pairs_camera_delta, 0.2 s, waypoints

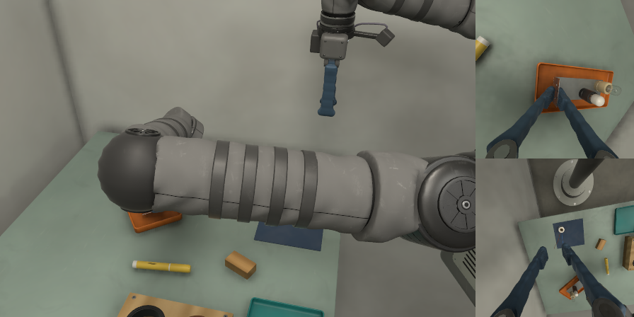R 189 -115 927, 2 81 58, -25 57 -78, 31. L -190 108 1039, -30 64 71, -35 -76 54, 1. Camera 733, -1 -81 -59

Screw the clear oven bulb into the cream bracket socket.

R: position x=+0 y=+0 z=+0 | L: position x=+1 y=+10 z=+7 rotation rx=+0.6 ry=-0.3 rz=+0.3 grip=-1
